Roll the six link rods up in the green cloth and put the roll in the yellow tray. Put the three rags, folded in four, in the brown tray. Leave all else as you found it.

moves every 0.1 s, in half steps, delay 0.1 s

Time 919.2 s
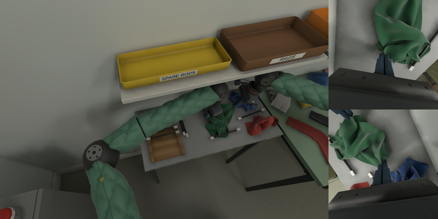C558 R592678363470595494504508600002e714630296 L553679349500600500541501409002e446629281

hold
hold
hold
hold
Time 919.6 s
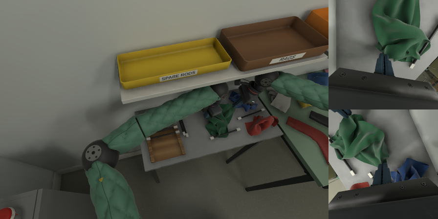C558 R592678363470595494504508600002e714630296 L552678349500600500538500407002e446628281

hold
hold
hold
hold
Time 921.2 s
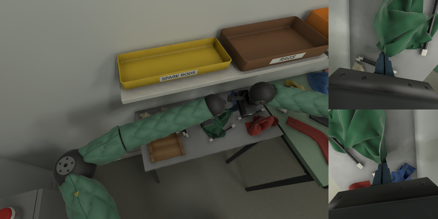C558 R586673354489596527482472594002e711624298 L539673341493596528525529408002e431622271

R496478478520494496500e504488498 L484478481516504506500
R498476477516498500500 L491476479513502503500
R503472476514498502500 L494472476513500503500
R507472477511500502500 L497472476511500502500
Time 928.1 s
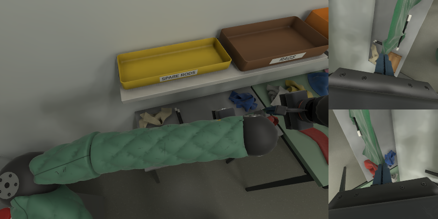C558 R596624323488585551480448583002e725603284 L541624309487585551520553417002e425592260

R506504478491500498500 L504504477493500499500
R502510491 L501510490
R497516503 L497516503
R494524516503500500500 L494524516
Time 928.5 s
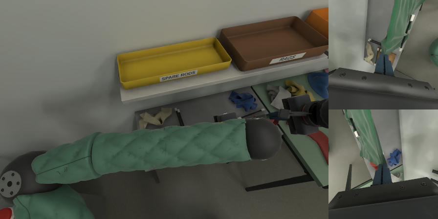C558 R597627319489588546479453586002e725604284 L542627305488588546520548415002e425594261

R493530526 L492530525503500500500
R492536530504500501500 L489538531
R491540535504500501500 L490542533504500501500
R491540535 L490542536
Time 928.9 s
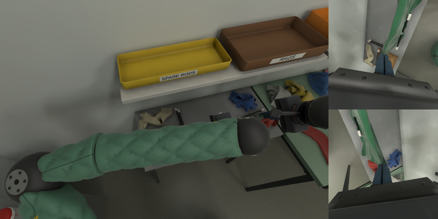C558 R596634325488587547479451585002e725609285 L540634311488587547520549415002e424599262

R491540535e492520512 L490540536e495530503
R491538535e491518511 L488538535e497526503
R490540536e491522513 L490540533
R490540539e486526517 L490542536
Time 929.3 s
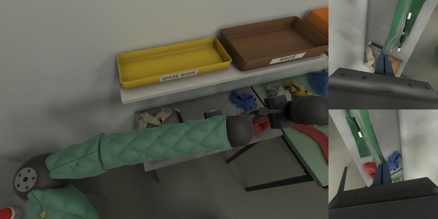C558 R595643333488587548479451584002e723612287 L538643319488587548520550416002e424604263

R490544539e486526517 L489544541
R490544542500500500500e486526517 L489544543
R489544543e481524518 L488544545498500499500
R489542543497500500500e481520518 L489542543
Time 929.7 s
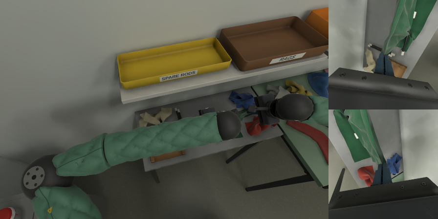C558 R593653342488587548479451585002e721616290 L537653328488587548520549415002e423610264

R489542543 L487542542498500499500
R490538542498500499500 L489540541498500499500
R490536542498500499500 L489536541498500499500
R489536541496500499500 L490536542496500499500
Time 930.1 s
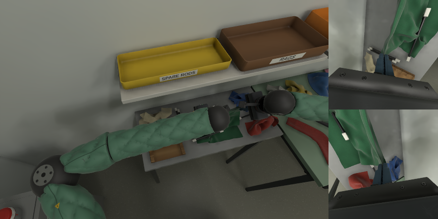C558 R591661350489588546479453586002e718619292 L534661336488588546521548415002e424615265

R489534541493500499500 L489534541491500498500
R490534539489500498500 L490532539490500496500
R492534540485500495500 L490534539485500495500
R490532539483500496500 L490534539483500496500
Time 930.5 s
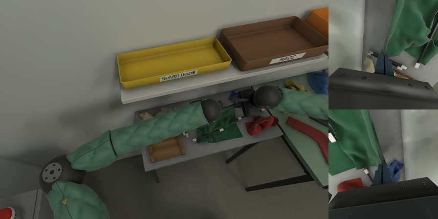C558 R589670360490591540478459589002e712623297 L532670346490591540521541412002e426621267

R490530539481500494500e457508531 L490532539480500496500e521522518
R488528535480500496500e457506531 L491530535478500494500e524518518
R491524532480500496500 L492526530480500493500
R493524526481500494500 L492524525481500494500
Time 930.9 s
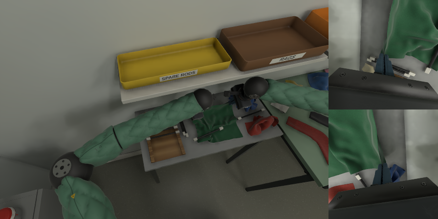C558 R587677368493596526477473593002e705624302 L531677354493596526523527406002e430624270

R494518522484500494500 L493518523484500497500
R494518516485500495500 L494516519485500495500
R495514515485500495500 L497514513485500495500
R495512512485500495500 L495514512487500497500
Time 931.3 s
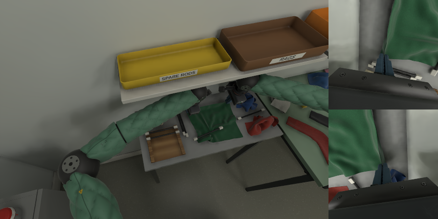C558 R586681373496599516477484596002e700625305 L530681359496599516523516404002e432626272

R495512512487500497500 L495512512487500497500
R498512509487500497500 L496512510487500497500
R496508507489500498500 L498508509489500498500
R498506506490500496500 L498508506491500498500
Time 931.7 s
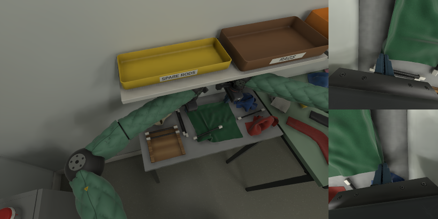C558 R585685376499600506476494597002e695626308 L529685362499600506524506403002e435629274

R499504504493500496500 L497504503493500499500
R499502502496500499500 L497502500496500499500
hold
hold
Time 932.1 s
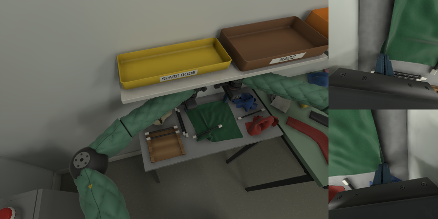C558 R585686377500600500476500597002e693627310 L529686363499600500524500403002e437630275

R497496497
hold
hold
hold
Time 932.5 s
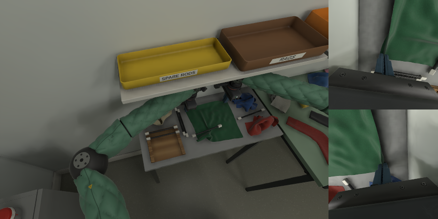C558 R585686377500600500476500597002e693627310 L529686363499600500524500403002e437630275

hold
hold
hold
hold
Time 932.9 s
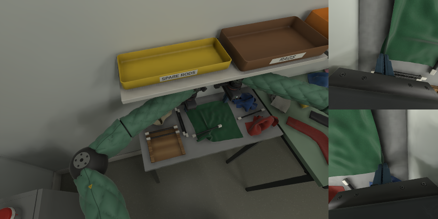C558 R585686377500600500476500597002e693627310 L529686363499600500524500403002e437630275

hold
hold
hold
hold
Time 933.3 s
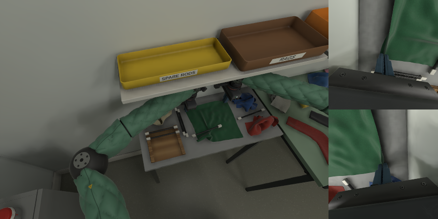C558 R585686377500600500476500597002e693627310 L529686363499600500524500403002e437630275

hold
hold
hold
hold
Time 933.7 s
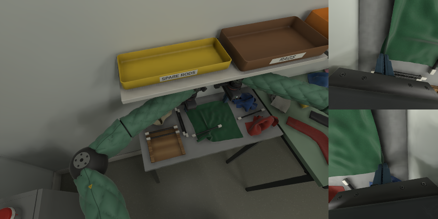C558 R585686377500600500476500597002e693627310 L529686363499600500524500403002e437630275

hold
R500500497 L498500499
R500502497500500500510 L498502499500500500510
R498502499500500500508 L500502497500500500508
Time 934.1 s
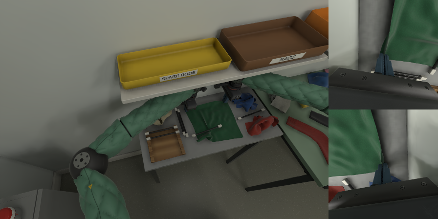C558 R585687377500600500476500597002e693627310 L529686363499600500524501403002e437630275

hold
L498502499
R500502497500500500497
L498502499500500500497
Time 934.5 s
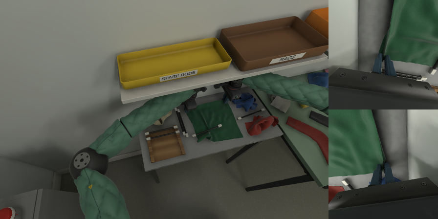C558 R585687377499600500476500597004e693628310 L529687363500600500524500403010e437631276

R500502497500500500506
L498502499500500500506
hold
hold
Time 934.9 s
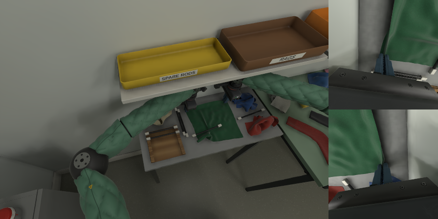C558 R585687377499600500476500597009e693628310 L529687363500600500524500403003e437631276

R498502499500500497497
hold
R500502497500500500500
hold
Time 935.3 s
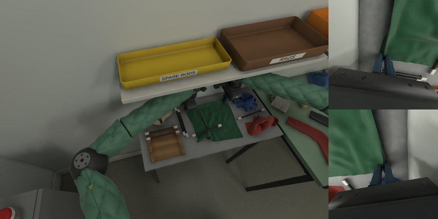C558 R585687377500600500476500597004e692628310 L529687363500600500524500403009e437631276

R500502497500500500506
hold
hold
hold
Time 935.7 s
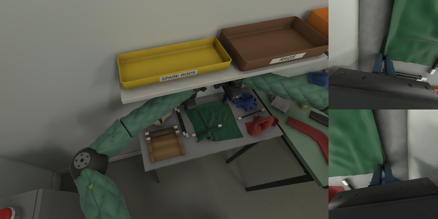C558 R585687377500600500476500597009e692628310 L529687363500600500524500403009e437631276

hold
hold
hold
hold
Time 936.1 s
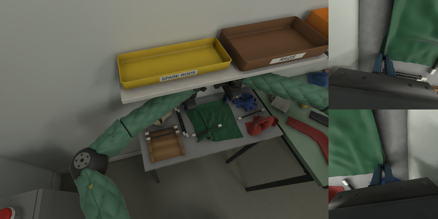C558 R585687377500600500476500597009e692628310 L529687363500600500524500403009e437631276

hold
hold
hold
hold
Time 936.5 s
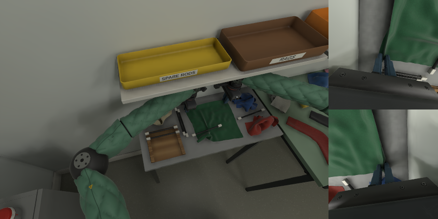C558 R585687377500600500476500597009e692628310 L529687363500600500524500403009e437631276

hold
hold
hold
hold
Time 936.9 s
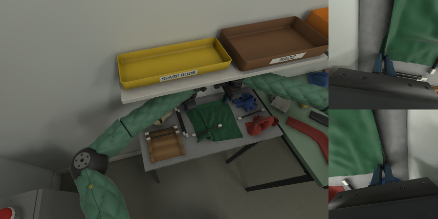C558 R585687377500600500476500597009e692628310 L529687363500600500524500403009e437631276

hold
hold
hold
hold
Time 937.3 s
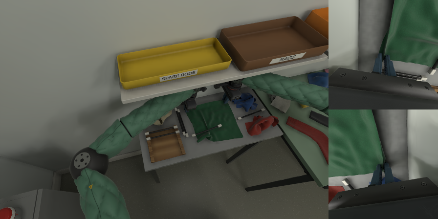C558 R585687377500600500476500597009e692628310 L529687363500600500524500403009e437631276

hold
hold
hold
hold
hold
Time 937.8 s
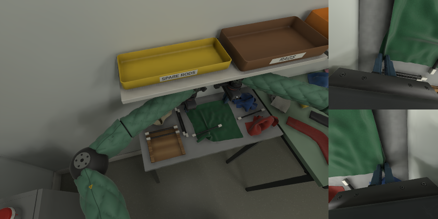C558 R585687377500600500476500597009e692628310 L529687363500600500524500403009e437631276

hold
hold
hold
hold
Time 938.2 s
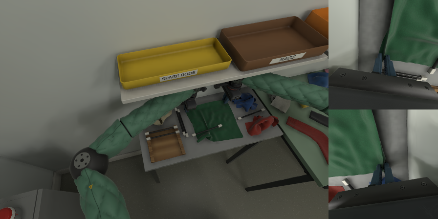C558 R585687377500600500476500597009e692628310 L529687363500600500524500403009e437631276

hold
hold
hold
hold
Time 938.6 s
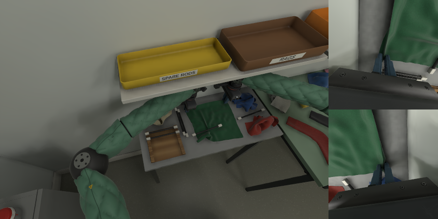C558 R585687377500600500476500597009e692628310 L529687363500600500524500403009e437631276

hold
hold
hold
R500502497500500500507 L500502497500500500507
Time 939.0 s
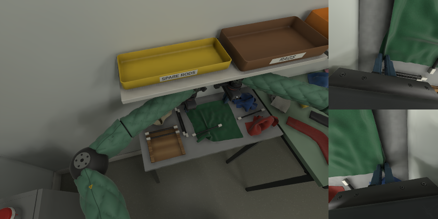C558 R585687377500600500476500597009e692628310 L529687363500600500524500403009e437631276

hold
hold
R498502499
hold
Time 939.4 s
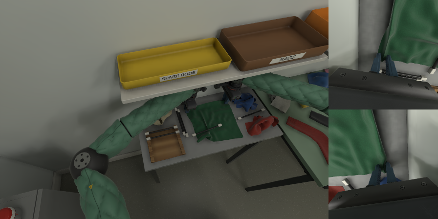C558 R585687377500600500476500597016e693628310 L529687363500600500524500403015e437631276

hold
hold
hold
hold
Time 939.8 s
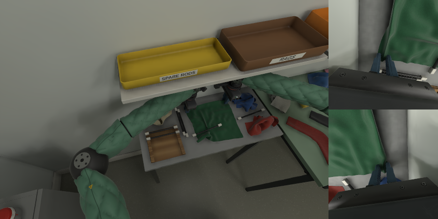C558 R585687377500600500476500597016e693628310 L529687363500600500524500403015e437631276

hold
hold
hold
hold
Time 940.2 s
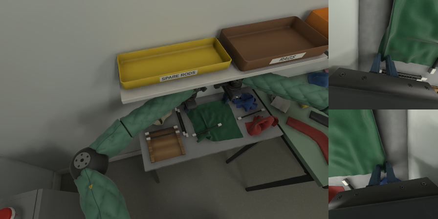C558 R585687377500600500476500597016e693628310 L529687363500600500524500403015e437631276

hold
hold
hold
hold
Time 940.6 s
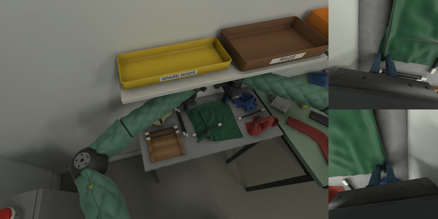C558 R585687377500600500476500597016e692628310 L529687363500600500524500403015e437631276

hold
hold
hold
hold
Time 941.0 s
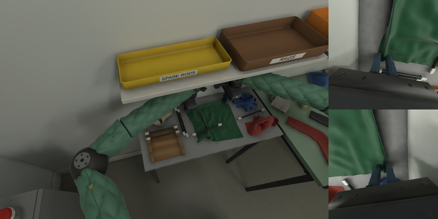C558 R585687377500600500476500597016e692628310 L529687363500600500524500403015e437631276

hold
hold
hold
hold
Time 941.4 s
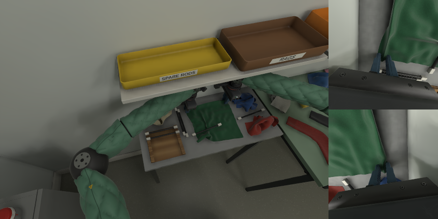C558 R585687377500600500476500597016e692628310 L529687363500600500524500403015e437631276

hold
hold
hold
hold
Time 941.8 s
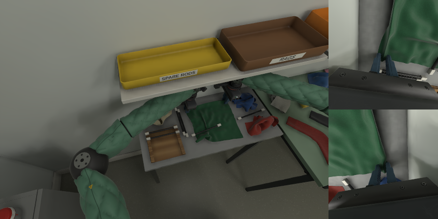C558 R585687377500600500476500597016e692628310 L529687363500600500524500403015e437631276

hold
hold
hold
hold
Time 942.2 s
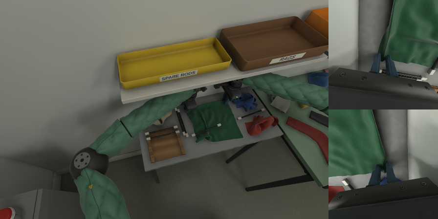C558 R585687377500600500476500597016e692628310 L529687363500600500524500403015e437631276

hold
hold
hold
hold
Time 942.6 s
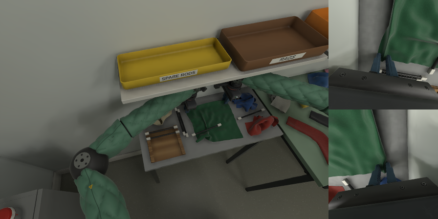C558 R585687377500600500476500597016e692628310 L529687363500600500524500403015e437631276

hold
hold
hold
hold
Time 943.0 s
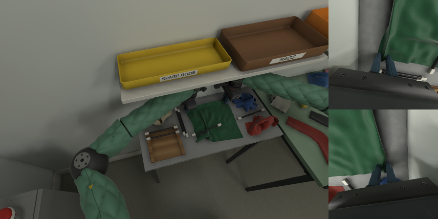C558 R585687377500600500476500597016e692628310 L529687363500600500524500403015e437631276

hold
hold
hold
hold
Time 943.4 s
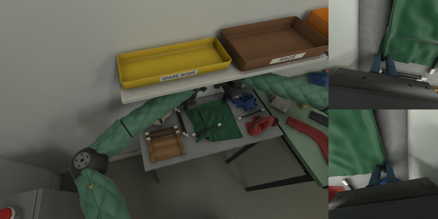C558 R585687377500600500476500597016e692628310 L529687363500600500524500403015e437631276

hold
hold
hold
hold
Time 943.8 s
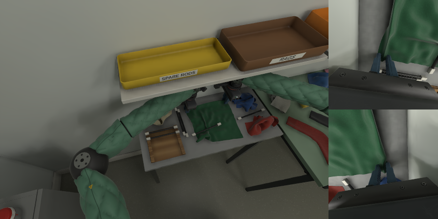C558 R585687377500600500476500597016e692628310 L529687363500600500524500403015e437631276

hold
R498502499500500500507 L500502497500500500507
hold
hold
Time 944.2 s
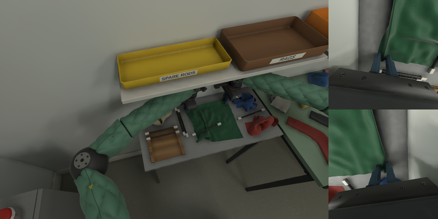C558 R585687377500600500476500597016e692628310 L529687363500600500524500403015e437631276

R500502497
hold
hold
hold
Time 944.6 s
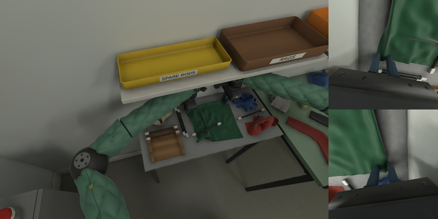C558 R585687377499600500476500597023e693628310 L529687363500600500524500403022e437631276

hold
hold
hold
hold
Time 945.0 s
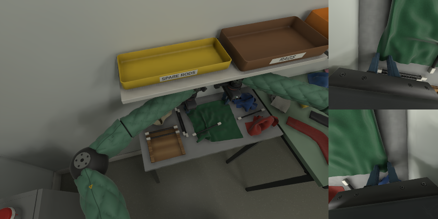C558 R585687377499600500476500597023e693628310 L529687363500600500524500403022e437631276

hold
hold
hold
hold
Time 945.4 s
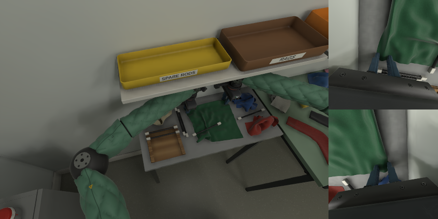C558 R585687377499600500476500597023e693628310 L529687363500600500524500403022e437631276

hold
hold
hold
hold
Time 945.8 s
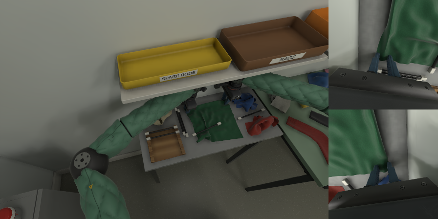C558 R585687377499600500476500597023e693628310 L529687363500600500524500403022e437631276

hold
hold
hold
hold
